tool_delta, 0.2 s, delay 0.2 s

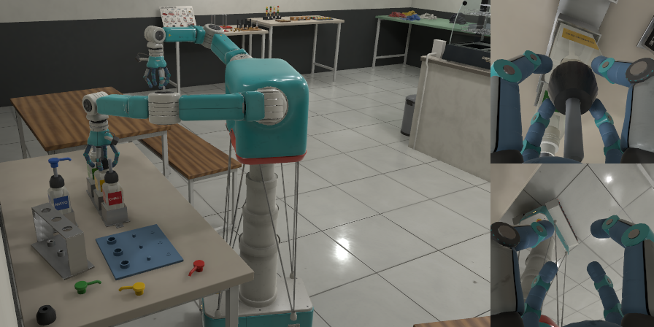R -372 528 2106, 1 100 0, 87 -1 49, 49, tips 0 -31 123, 31 0 123, 0 31 123, -31 0 123. L -473 666 1537, 0 100 -1, 7 -1 -100, 52, tips 0 32 123, 33 0 123, 0 -33 123, -32 0 123. Base. Camera 825, 1 39 92, 100 -2 0

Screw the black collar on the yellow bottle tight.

R500500500500500500499t500500500i500500500m500499500r501500500 L500499500501500448474t500493500i492500500m500510500r508500500 B500500500
